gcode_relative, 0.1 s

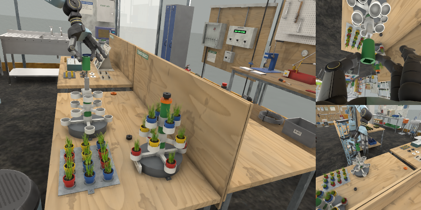R 536 -333 1191, -2 -50 -87, 100 -4 0, 37, tips 0 -32 176, 30 95 176, 0 28 178, -30 97 176. Camera -15 -1368 1408, 69 62 -37, 69 -72 10

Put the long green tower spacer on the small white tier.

G91 G1 X0.8 Y0.1 Z-3.0 A-0.1 B0.5 C-0.5 S21.7
